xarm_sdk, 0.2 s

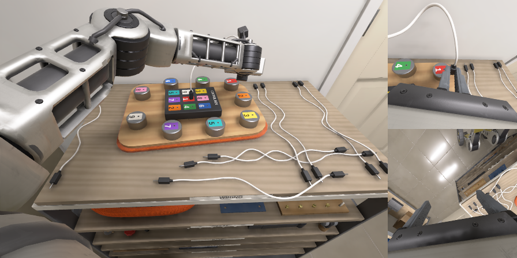R 343 -381 292, 0 0 -100, 0 100 0, 110. L 734 149 140, 84 19 -51, 23 -97 1, 12. Base. Head 26 43. Camera 114 36 422, 65 32 -69, 44 -90 0
right.set_servo_cartesian([342.6, -380.9, 292.0, 180.0, 0.0, 179.9])
right.set_gripper_position(850)
left.set_servo_cartesian([733.6, 148.8, 140.2, 179.1, -59.0, 14.0])
left.set_gripper_position(91)
base.move(0.0, 0.0, 0.0)
head.move(26.0, 43.5)

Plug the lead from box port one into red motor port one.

left.set_servo_cartesian([740.4, 155.4, 137.2, 179.1, -59.0, 14.0])
left.set_gripper_position(0)
base.move(-0.1, 0.0, 0.0)
